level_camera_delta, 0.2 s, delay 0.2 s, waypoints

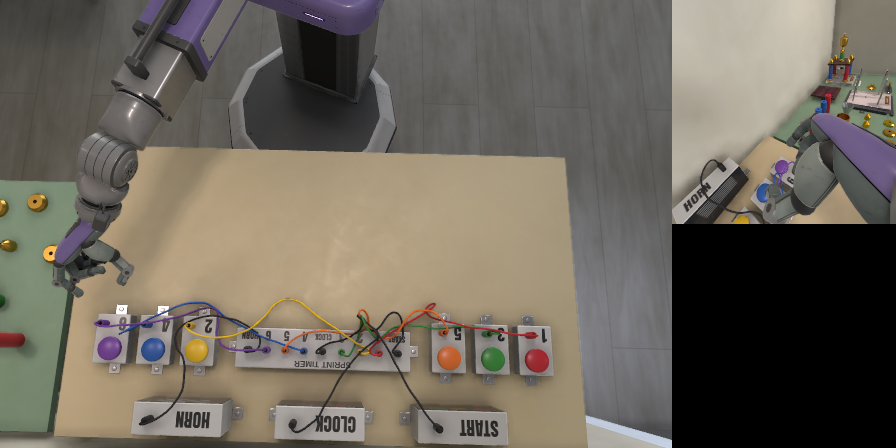R -391 850 89, 25 70 -67, -96 8 -27, 35, tips 15 10 113, 15 85 113, 6 36 87, -8 31 78, -18 32 70. Base. Camera 1120, 0 97 23, 100 0 0

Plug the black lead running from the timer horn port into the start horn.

done
